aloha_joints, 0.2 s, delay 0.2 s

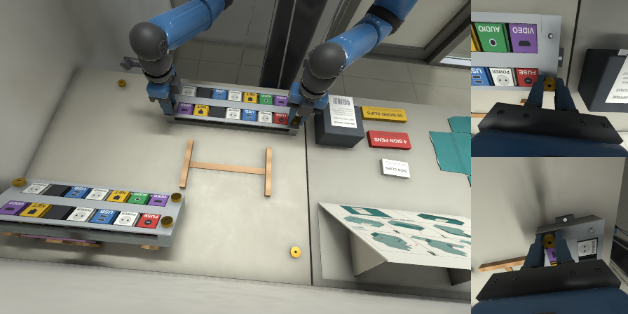R joints 1 -1 109 0 -108 -108, 421 -221 60, -1 -1 -100, -95 -30 1, 24. L joints -20 -21 126 0 -105 31, 289 141 60, 0 0 -100, -19 98 0, 25. Torso joints 723. Base. Camera 738 106 644, -39 -12 -91, -42 91 6
[-0.345, -0.360, 2.200, -0.001, -1.841, 0.538, 0.26, 0.010, -0.023, 1.898, -0.008, -1.881, -1.886, 0.26, 0.723, 0.000, 0.000, 0.000]

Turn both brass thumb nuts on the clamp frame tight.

[-0.348, -0.356, 2.196, -0.001, -1.844, -0.421, 0.14, 0.014, -0.024, 1.898, 0.000, -1.876, -0.917, 0.14, 0.723, 0.000, 0.000, 0.000]
